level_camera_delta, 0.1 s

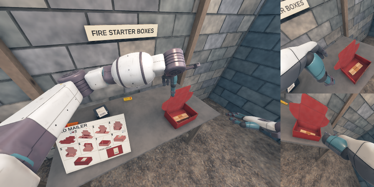R 605 535 292, -1 100 0, 3 0 100, 51, tips 75 112 84, 38 177 120, 6 189 125. L 188 347 494, 20 98 3, 10 1 -100, 95, tips 21 0 153, 30 -115 155, 6 -116 155. Base. Camera 1553, 0 62 78, 100 0 0

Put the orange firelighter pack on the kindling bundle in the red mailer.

R500499500500500500500t501500500i500500500m501500501 L434498506499502502499t500500500i500500500m500500500 B500500500
